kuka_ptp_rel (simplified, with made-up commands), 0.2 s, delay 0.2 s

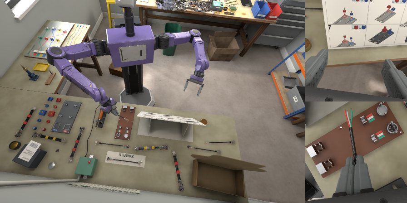R joints 131 52 44 110 97 58 -23, 529 -197 129, 24 29 -93, 77 -63 0, 5. L joints 106 105 75 121 95 51 -41, 492 371 179, 65 -46 -60, -58 -82 0, 94. Torso joints 744. Base. Camera 964 -84 1057, -45 15 -88, 22 97 6

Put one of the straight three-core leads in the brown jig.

R: PTP_REL {A1 0.59, A2 -2.53, A3 -0.91, A4 0.66, A5 -3.99, A6 -0.68, A7 13.55}
R: GRIP(0.0)
